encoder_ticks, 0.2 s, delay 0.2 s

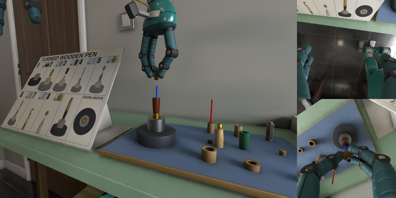R joints 148 19 -97 61 125 -81 8, 509 144 965, 3 6 -100, 50 87 6, 8, tips 0 -13 144, 12 11 146, -12 14 146. L joints 135 113 -71 116 -60 114 -50, 351 391 1057, 0 0 -100, 0 -100 0, 126, tips 0 75 145, 12 -74 147, -12 -74 147. Torso joints 358. Head 22 7. Camera 177 34 941, 92 37 -12, 37 -93 0
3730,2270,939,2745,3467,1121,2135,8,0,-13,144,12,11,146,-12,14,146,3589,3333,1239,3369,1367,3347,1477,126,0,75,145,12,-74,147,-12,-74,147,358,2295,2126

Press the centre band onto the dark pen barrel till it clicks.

3708,2280,931,2797,3437,1169,2164,0,0,10,132,12,-7,137,-12,-6,137,3589,3333,1239,3369,1367,3347,1478,126,0,75,145,12,-74,147,-12,-74,147,358,2294,2126
